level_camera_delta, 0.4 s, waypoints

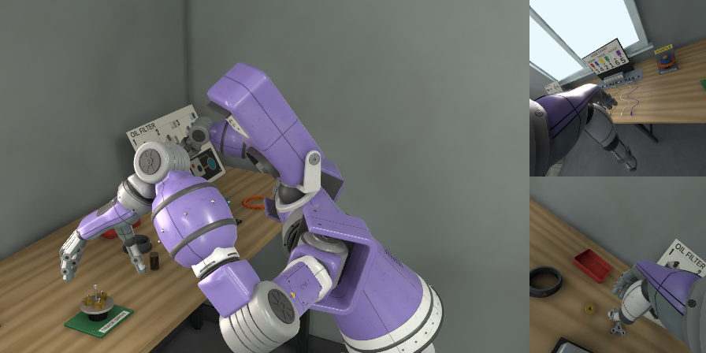R -283 785 1937, 0 100 -1, -89 0 46, 26, tips 15 26 124, 24 68 126, 6 67 125, -10 40 66. L -264 553 990, 0 100 0, 100 0 7, 96, tips 15 12 123, 21 -106 124, 4 -106 125, -13 -107 122. Base. Camera 933, 0 36 93, 100 -1 0

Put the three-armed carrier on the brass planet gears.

R525523591501483500499t500500500i500500500m500500500r500500500 L500500500 B500500500
